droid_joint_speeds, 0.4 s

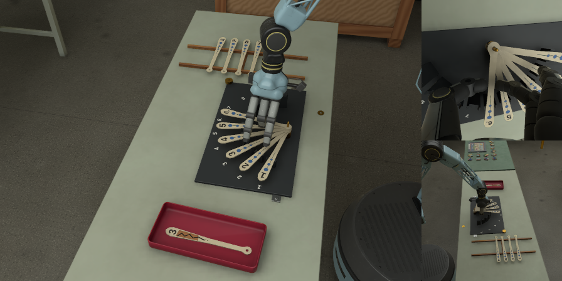R joints 31 34 23 118 -6 29 -71, 635 -79 42, 6 16 -99, 43 88 17, 13, tips 0 -20 158, 30 102 173, 0 16 160, -30 102 173. Torso joints 507. Camera 855 937 1008, -3 -70 -71, -100 8 -4

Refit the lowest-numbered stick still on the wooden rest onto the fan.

[0.04, -0.09, 0.00, -0.01, 0.06, 0.07, 0.06, 0.87, 0.000, 0.002, -0.002, 0.000, 0.019, -0.014, 0.000, 0.000, 0.000, 0.000, 0.029, -0.022, 0.000]
